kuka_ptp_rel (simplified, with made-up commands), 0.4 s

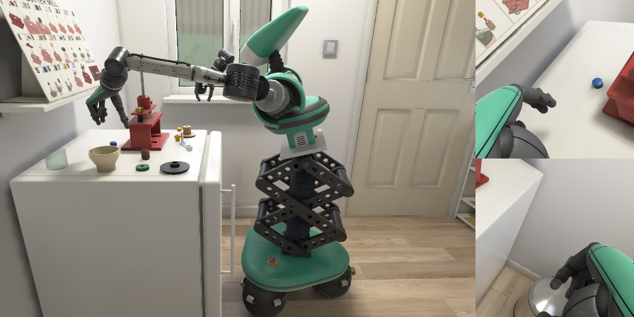R joints 85 49 -40 133 70 -100 60, 459 -104 960, -2 15 -99, 98 20 1, 17, tips 15 24 124, 15 70 125, 7 43 74, -10 41 66, -21 39 60. L joints -19 113 39 65 132 -70 -27, 589 485 977, -6 -18 -98, -95 31 0, 96, tips 15 11 123, 24 -104 124, 7 -105 125, -10 -40 66, -21 -39 59. Torso joints 120. Base. Camera 56 1368 1219, 15 -93 -35, -99 -16 2

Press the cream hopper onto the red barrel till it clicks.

R: PTP_REL {A1 -0.05, A2 0.06, A3 0.03, A4 0.00, A5 0.02, A6 0.05, A7 -0.04}
R: GRIP(16.9)
L: PTP_REL {A1 -7.31, A2 -0.33, A3 0.11, A4 -11.97, A5 5.92, A6 0.58, A7 -0.02}
L: GRIP(95.9)
